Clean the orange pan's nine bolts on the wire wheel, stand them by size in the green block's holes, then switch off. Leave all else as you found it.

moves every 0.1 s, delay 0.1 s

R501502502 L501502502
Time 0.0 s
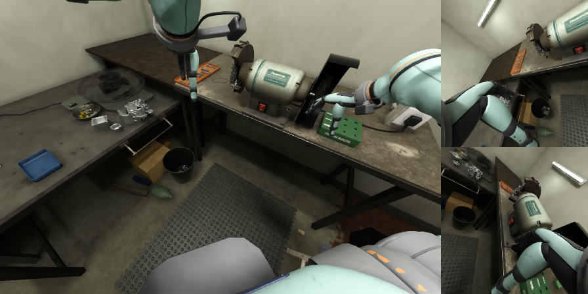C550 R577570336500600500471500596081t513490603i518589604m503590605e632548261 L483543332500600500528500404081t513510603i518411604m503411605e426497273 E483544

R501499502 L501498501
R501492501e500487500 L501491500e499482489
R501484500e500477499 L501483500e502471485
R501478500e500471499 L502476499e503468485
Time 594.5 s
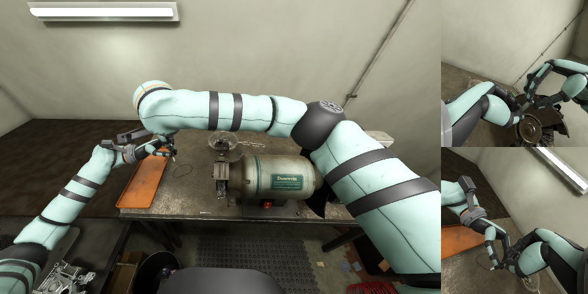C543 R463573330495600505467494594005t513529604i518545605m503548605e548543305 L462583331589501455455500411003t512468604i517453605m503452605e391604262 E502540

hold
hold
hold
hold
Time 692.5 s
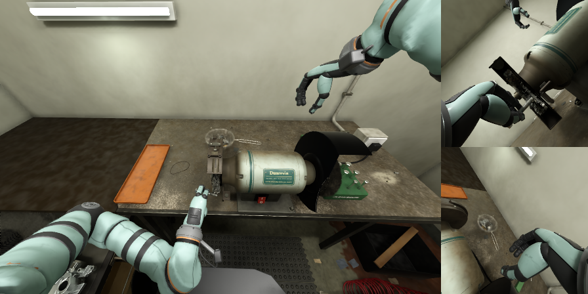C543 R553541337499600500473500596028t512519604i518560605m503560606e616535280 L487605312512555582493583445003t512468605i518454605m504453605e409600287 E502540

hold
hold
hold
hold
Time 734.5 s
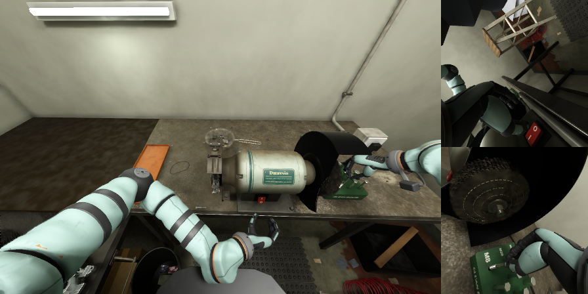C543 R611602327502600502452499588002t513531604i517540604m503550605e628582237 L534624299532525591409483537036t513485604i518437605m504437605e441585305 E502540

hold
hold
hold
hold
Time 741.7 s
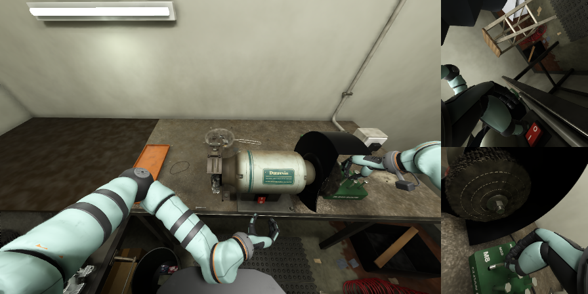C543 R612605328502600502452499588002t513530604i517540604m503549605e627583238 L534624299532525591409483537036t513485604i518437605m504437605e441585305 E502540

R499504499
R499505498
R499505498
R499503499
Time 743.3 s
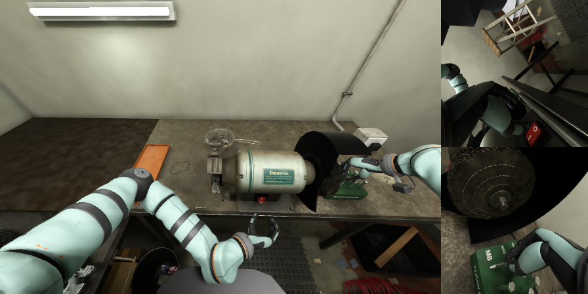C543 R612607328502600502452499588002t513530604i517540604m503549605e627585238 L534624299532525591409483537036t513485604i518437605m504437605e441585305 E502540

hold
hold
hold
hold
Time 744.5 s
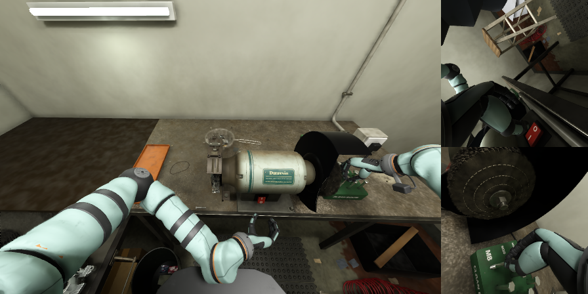C543 R612607328502600502452499588002t513530604i517540604m503549605e627585238 L534624299532525591409483537036t513485604i518437605m504437605e441585305 E502540

R499503499501499499500
R498506498
R498508497502500499500
R498509498502500498500
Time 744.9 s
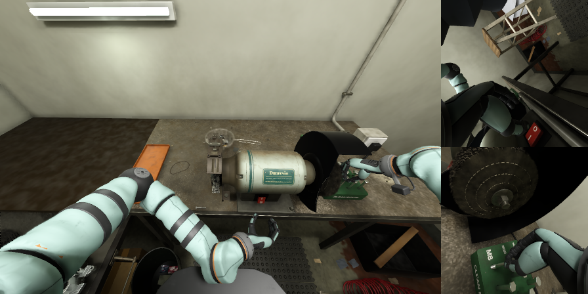C543 R612608328503600503451499587002t513530604i517540604m503549605e626586237 L534624299532525591409483537036t513485604i518437605m504437605e441585305 E502540

R498509498501500499500
R499507499
hold
R499501499
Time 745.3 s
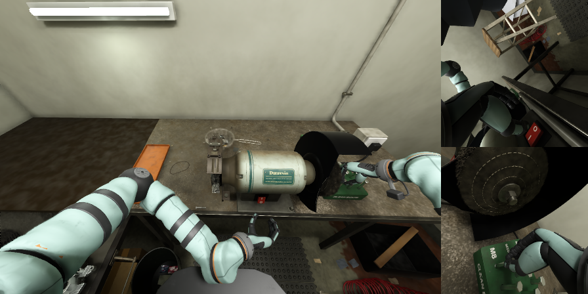C543 R611612328504600505451498587002t513530604i517540604m503549605e625588236 L534624299532525591409483537036t513485604i518437605m504437605e441585305 E502540

hold
hold
hold
hold
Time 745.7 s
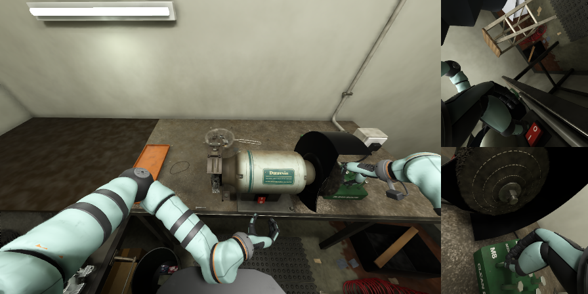C543 R611612328504600505451498587002t513530604i517540604m503549605e625588236 L534624299532525591409483537036t513485604i518437605m504437605e441585305 E502540

hold
hold
hold
hold
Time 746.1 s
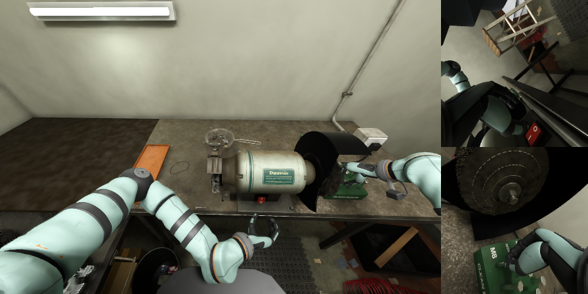C543 R611612328504600505451498587002t513530604i517540604m503549605e625588236 L534624299532525591409483537036t513485604i518437605m504437605e441585305 E502540

hold
hold
Rt500504499m501495498
Rt500501500i500499500m500499500
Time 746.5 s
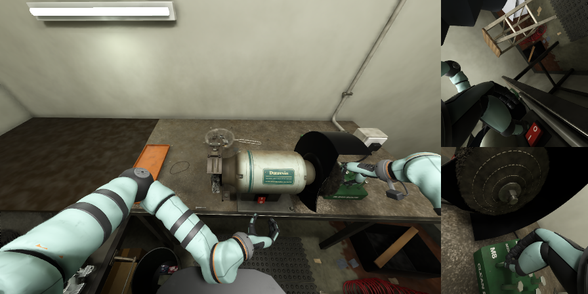C543 R611612328504600505451498587002t513530604i517540604m503549605e625588236 L534624299532525591409483537036t513485604i518437605m504437605e441585305 E502540

Rt500499500i500501500m500501500
Rt500499500i500502500m500502500
Rt500498500i500503500m500502500
Rt500497500i500504501m500502500
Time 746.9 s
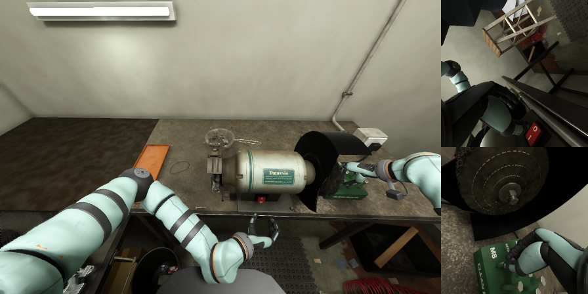C543 R611612328504600505451498587004t513529604i517540604m503551606e625588236 L534624299532525591409483537036t513485604i518437605m504437605e441585305 E502540

Rt500493500i500513501m500507500
Rt500488500i500523501m500512500
Ri500525500
Ri500513500m500505499
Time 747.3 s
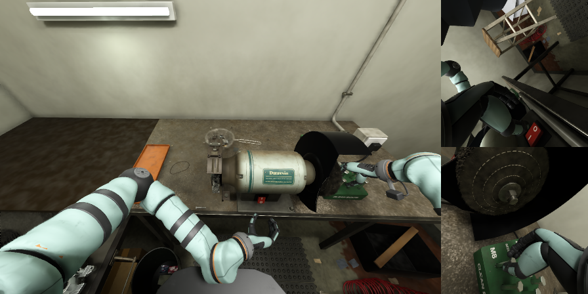C543 R611612328504600505451498587019t513523604i517552605m503558606e625588236 L534624299532525591409483537036t513485604i518437605m504437605e441585305 E502540

Ri500503500
Ri500497501
hold
hold
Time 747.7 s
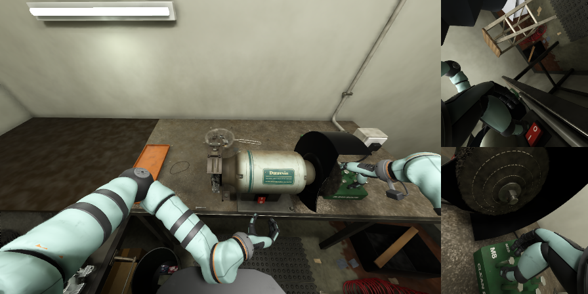C543 R611612328504600505451498587035t513516604i517564605m503563605e625588236 L534624299532525591409483537036t513485604i518437605m504437605e441585305 E502540

R499499499
R499496499
R499492499
R499486499
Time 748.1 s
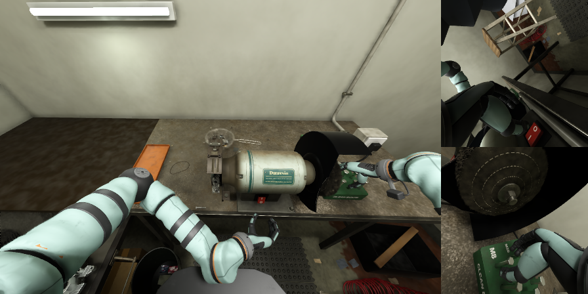C543 R611611328504600505451498587035t513516604i517563606m503563605e626588236 L534624299532525591409483537036t513485604i518437605m504437605e441585305 E502540

R499480498
R501474496
R502470493e509477501
R504467489e509476497
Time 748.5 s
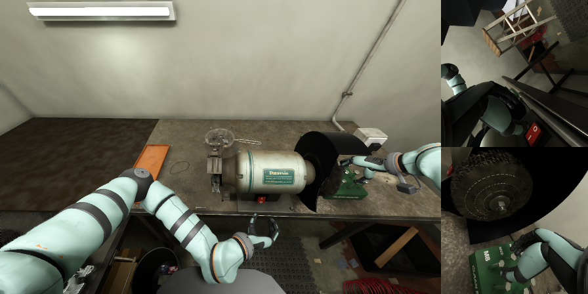C543 R612602327505600505451498587035t513516604i517563606m503563605e628582236 L534624299532525591409483537036t513485604i518437605m504437605e441585305 E502540

R506466486e509473494
R507468485e508473492
R506474486e506477493
R504483489
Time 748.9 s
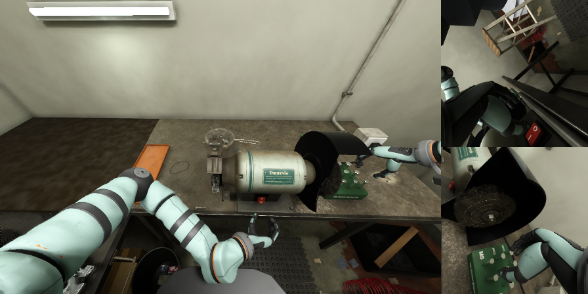C543 R615587322504600505451498587035t513516604i517563606m503563605e631573233 L534624299532525591409483537036t513485604i518437605m504437605e441585305 E502540

R502490493
R500496497
hold
hold
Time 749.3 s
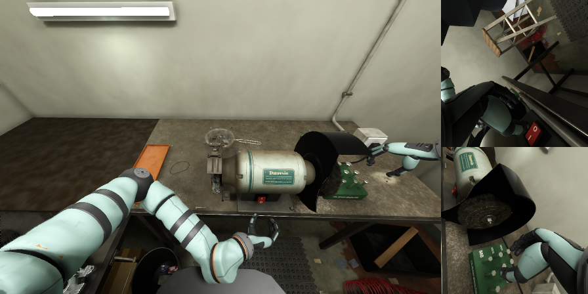C543 R616582319504600505451498587035t513516604i517563606m503563605e632570231 L534624299532525591409483537036t513485604i518437605m504437605e441585305 E502540

hold
hold
R500501499
hold
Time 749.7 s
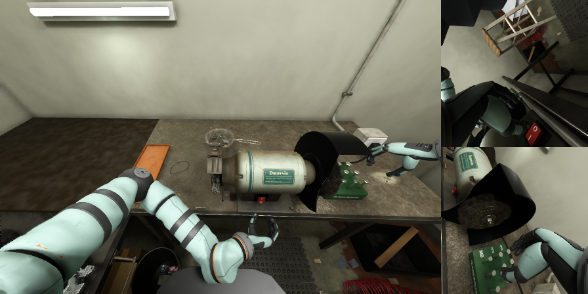C543 R616582319504600505451498587035t513516604i517563606m503563605e632570231 L534624299532525591409483537036t513485604i518437605m504437605e441585305 E502540

hold
hold
hold
hold
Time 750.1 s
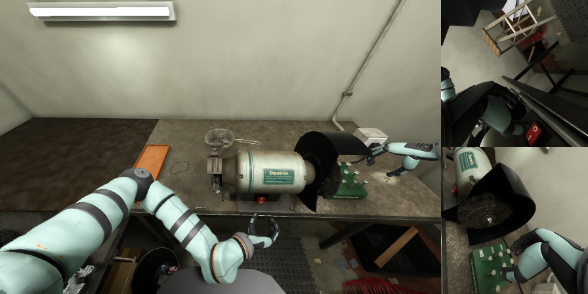C543 R616582319504600505451498587035t513516604i517563606m503563605e632570231 L534624299532525591409483537036t513485604i518437605m504437605e441585305 E502540

hold
hold
hold
hold
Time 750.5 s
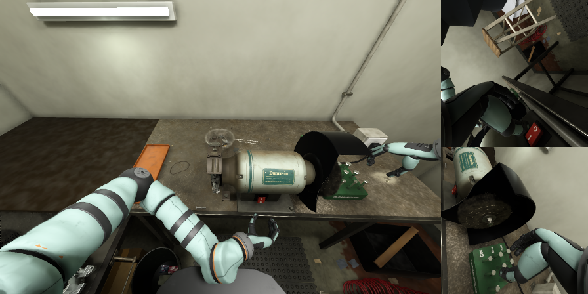C543 R616582319504600505451498587035t513516604i517563606m503563605e632570231 L534624299532525591409483537036t513485604i518437605m504437605e441585305 E502540

hold
hold
hold
hold
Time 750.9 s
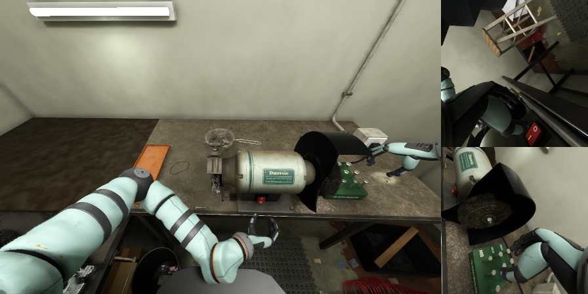C543 R616582319504600505451498587035t513516604i517563606m503563605e632570231 L534624299532525591409483537036t513485604i518437605m504437605e441585305 E502540

hold
hold
hold
hold
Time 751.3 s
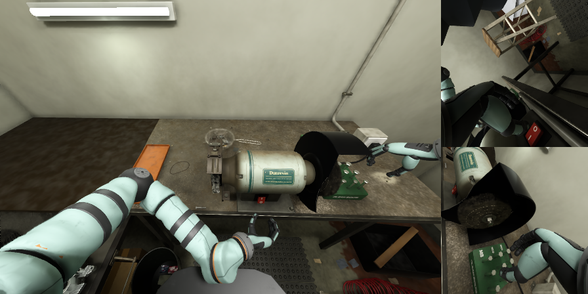C543 R616582319504600505451498587035t513516604i517563606m503563605e632570231 L534624299532525591409483537036t513485604i518437605m504437605e441585305 E502540

hold
hold
hold
hold
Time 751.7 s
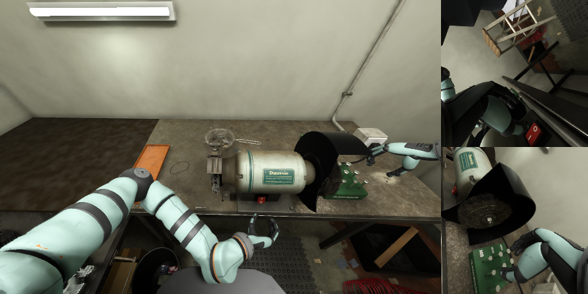C543 R616582319504600505451498587035t513516604i517563606m503563605e632570231 L534624299532525591409483537036t513485604i518437605m504437605e441585305 E502540

hold
Lt507497500i500495500m500498500
Lt529482497i501477498m500487501
Lt543464485i503459490m499463499
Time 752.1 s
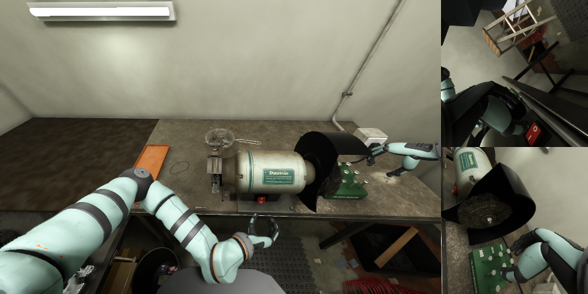C543 R616582319504600505451498587035t513516604i517563606m503563605e632570231 L534624299532525591409483537036t514484605i518436605m504437605e441585305 E502540

Lt538449471i504453479m500447489
Lt512444462i503467480m500450480
Lt493458469m500469481
Lt491479484i501494494
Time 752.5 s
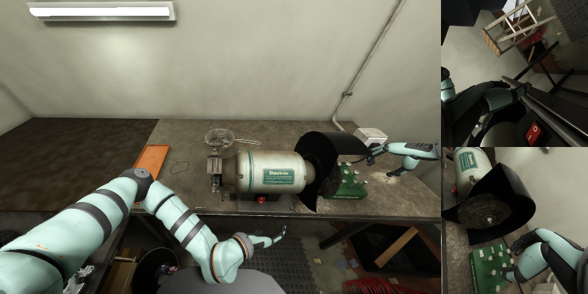C543 R616582319504600505451498587035t513516604i517563606m503563605e632570231 L534624299532525591409483537038t562437580i521388590m503386598e441585305 E502540

Lt492494497i499502503m500498499
Lt496506505i494526518m500522514
Lt491519510i491553524m500566513
Lt483531508i494568515m501585482
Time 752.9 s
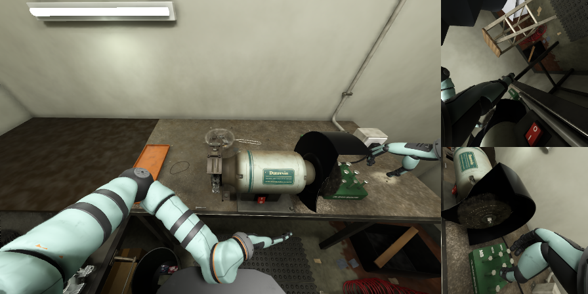C543 R616582319504600505451498587035t513516604i517563606m503563605e632570231 L534624299532525591409483537022t550417566i520388590m503378592e441585305 E502540

Lt473538499m502565464
Lt477530494i500528498m502529464
Li500506499
Lt492510499i500502499m500502494
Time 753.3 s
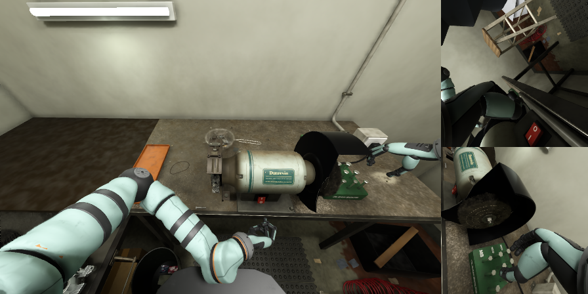C543 R616582319504600505451498587035t513516604i517563606m503563605e632570231 L534624299532525591409483537000t526453571i514457606m505462571e441585305 E502540

Lt496502498i501503499m500500496
Lt497502498i501504499
Li500503499m500500498
Lt499501499i500501500
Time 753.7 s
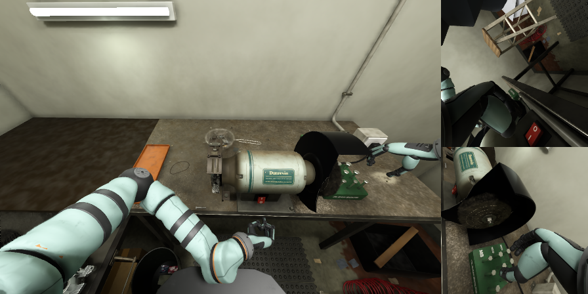C543 R616582319504600505451498587035t513516604i517563606m503563605e632570231 L534624299532525591409483537000t519462569i515459605m505463563e441585305 E502540

hold
hold
hold
hold
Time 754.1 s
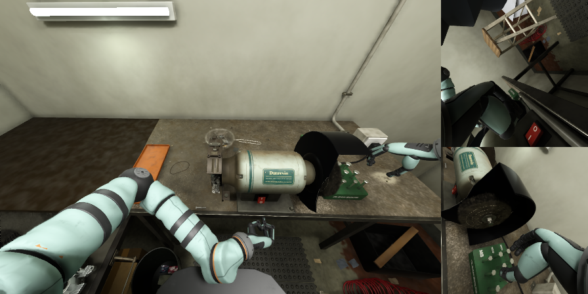C543 R616582319504600505451498587035t513516604i517563606m503563605e632570231 L534624299532525591409483537000t518463567i515459605m505464563e441585305 E502540

hold
hold
hold
hold
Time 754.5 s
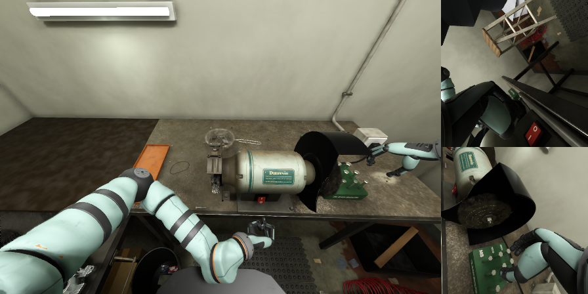C543 R616582319504600505451498587035t513516604i517563606m503563605e632570231 L534624299532525591409483537000t518463567i515459605m505464563e441585305 E502540

hold
hold
hold
hold
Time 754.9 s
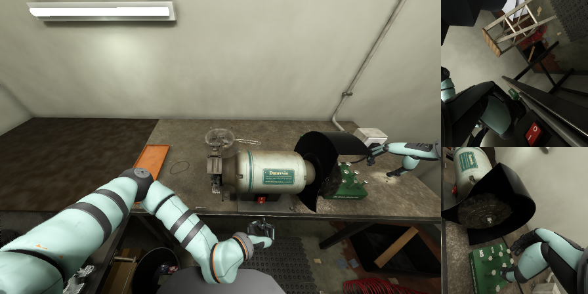C543 R616582319504600505451498587035t513516604i517563606m503563605e632570231 L534624299532525591409483537000t518463567i515459605m505464563e441585305 E502540

hold
hold
L500502506
L500503513
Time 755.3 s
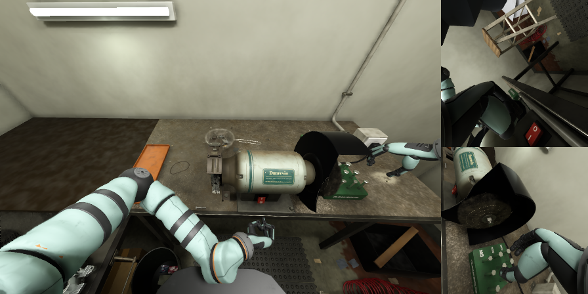C543 R616582319504600505451498587035t513516604i517563606m503563605e632570231 L534624299532525591409483537000t518463567i515459605m505464563e441585305 E502540

L501504519500499501500
L502504522
L502503520500500500500e500483507
L500502515e500484507
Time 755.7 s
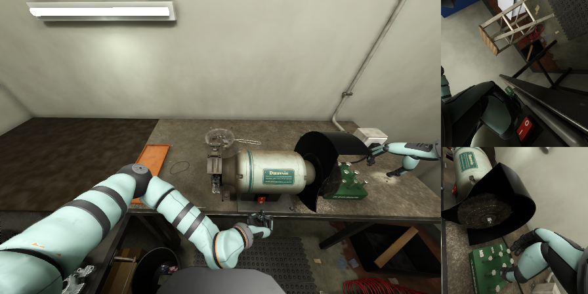C543 R617582319504600505451498587035t513516604i517563606m503563605e632570231 L535625307531525592409482536000t518463567i515459605m505464563e440582307 E502540

L499502512
L499502510
L500501508
L500501509
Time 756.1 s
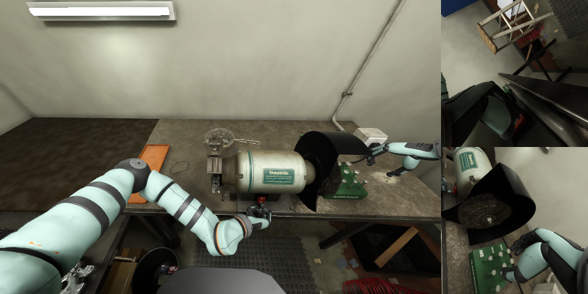C543 R616582319504600505451498587035t513516604i517563606m503563605e632570231 L535626312532525591409483537000t518463567i515459605m505464563e440579308 E502540

hold
hold
L499501501
L499499496
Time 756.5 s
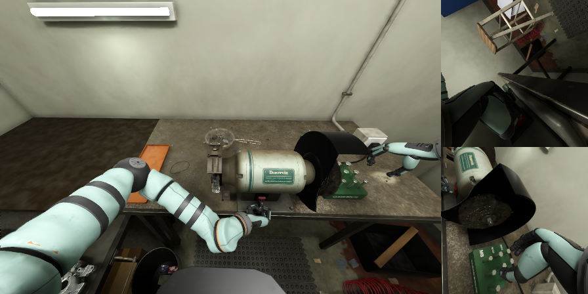C543 R618586318504600505451498587035t513516604i517563606m503563605e633574230 L536630312533526591409483537000t518463567i515459605m505464563e441583308 E502540

L499497487i500501500
L499496477
L498496473e505503498
L498495474
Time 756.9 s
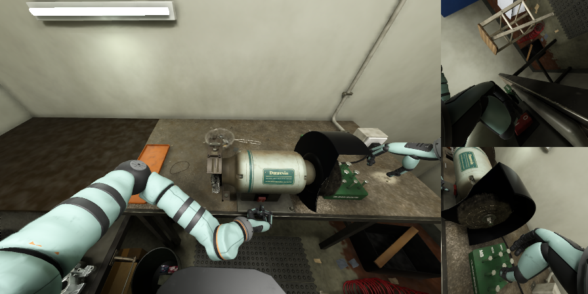C543 R616582319504600505451498587035t513516604i517563606m503563605e632570231 L535624308532525591409482537000t518463567i515460605m505464563e440581307 E502540

L499497481
L499499487
hold
hold
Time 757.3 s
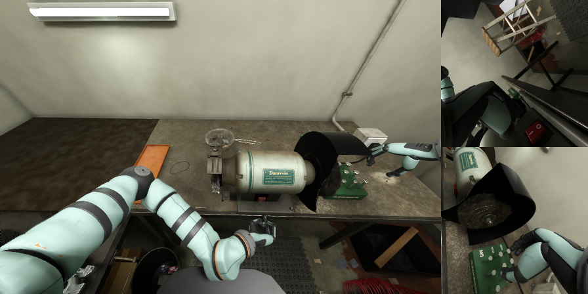C543 R617583319504600505451498587035t513516604i517563606m503563605e632570231 L535623299532525591409482537000t518463567i515460605m505464563e442584306 E502540

L499501499
hold
hold
hold
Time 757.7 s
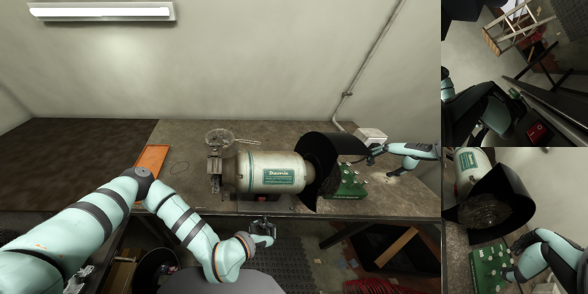C543 R617582319504600505451498587035t513516604i517563606m503563605e632570231 L534623299532525591409483537000t518463567i515460605m505464563e442585306 E502540

hold
hold
hold
hold
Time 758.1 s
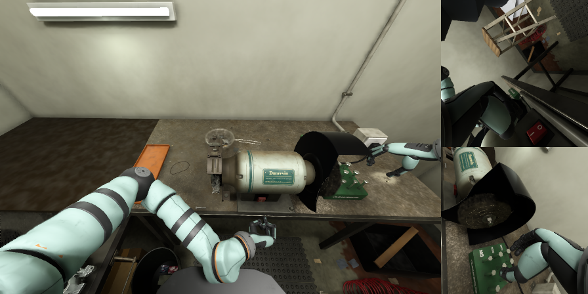C543 R616582319504600505451498587035t513516604i517563606m503563605e632570231 L534623299532525591409483537000t518463567i515460605m505464563e442585306 E502540

hold
hold
Li500499500
Lt500500508i499491502m500500504
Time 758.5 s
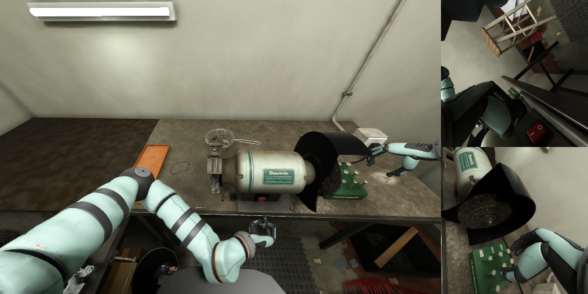C543 R616582319504600505451498587035t513516604i517563606m503563605e632570231 L534623299532525591409483537000t518463567i515460605m505464563e442585305 E502540

Lt498509526i499475504m499498519
Lt496530536i501460502m498473538
Lt495546528i502462498m498451537
Lt497537514i504473496m499450523
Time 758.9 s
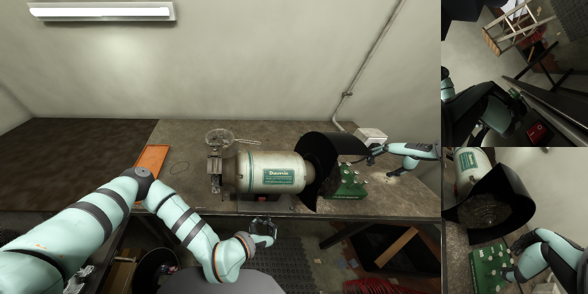C543 R616582319504600505451498587035t513516604i517563606m503563605e632570231 L534623299532525591409483537008t516469591i514438608m504461582e442585305 E502540

Lt499524501m500472506
Lt500510498m500486500
hold
Lm500496500
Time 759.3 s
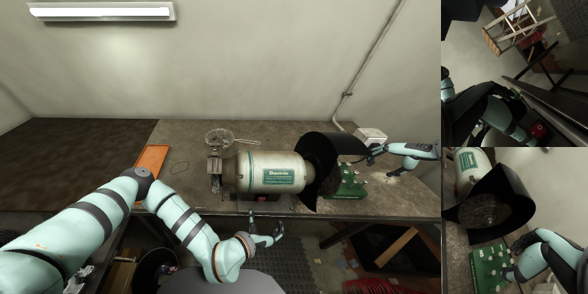C543 R616582319504600505451498587035t513516604i517563606m503563605e632570231 L534623299532525591409483537081t513508604i517412605m503414606e442585305 E502540

hold
hold
hold
hold
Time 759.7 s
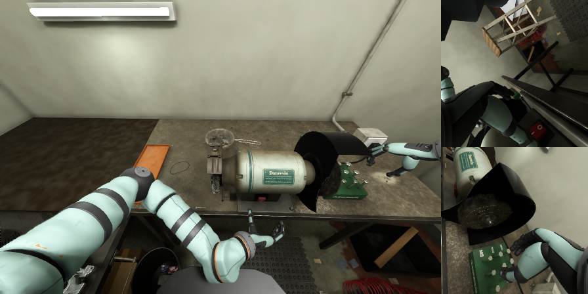C543 R616582319504600505451498587035t513516604i517563606m503563605e632570231 L534623299532525591409483537081t513510603i518411604m503410606e442585305 E502540

hold
hold
hold
hold
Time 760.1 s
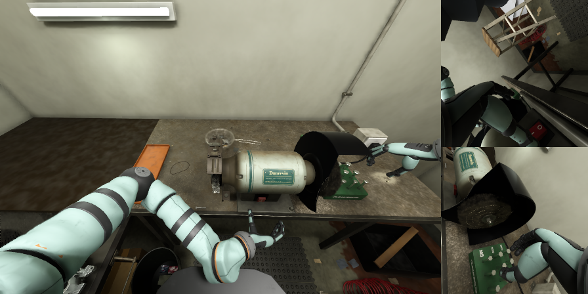C543 R616582319504600505451498587035t513516604i517563606m503563605e632570231 L534623299532525591409483537081t513510603i518411604m503410606e442585305 E502540

hold
hold
hold
hold
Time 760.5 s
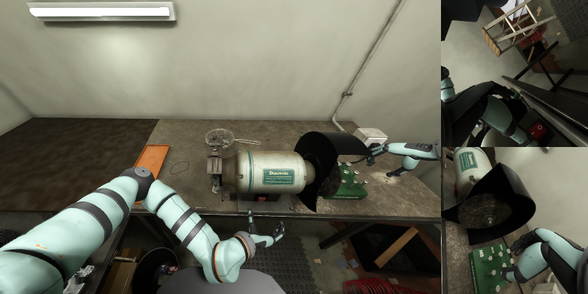C543 R616582319504600505451498587035t513516604i517563606m503563605e632570231 L534623299532525591409483537081t513510603i518411604m503410606e442585305 E502540

hold
hold
hold
hold
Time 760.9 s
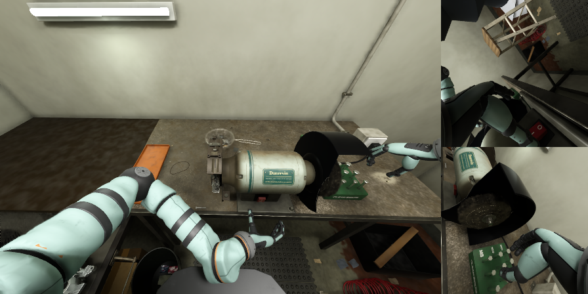C543 R616582319504600505451498587035t513516604i517563606m503563605e632570231 L534623299532525591409483537081t513510603i518411604m503410606e442585305 E502540

hold
hold
hold
hold
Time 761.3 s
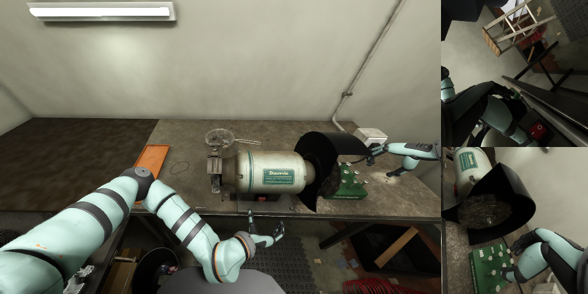C543 R616582319504600505451498587035t513516604i517563606m503563605e632570231 L534623299532525591409483537081t513510603i518411604m503410606e442585305 E502540

hold
hold
hold
hold
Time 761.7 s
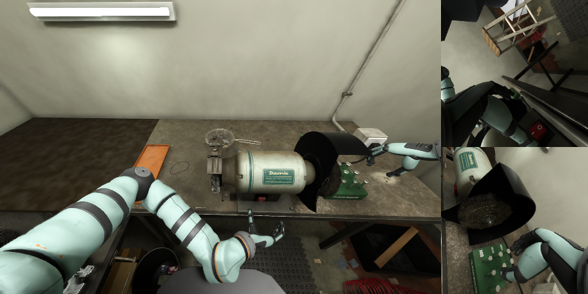C543 R616582319504600505451498587035t513516604i517563606m503563605e632570231 L534623299532525591409483537081t513510603i518411604m503410606e442585305 E502540

hold
hold
hold
hold
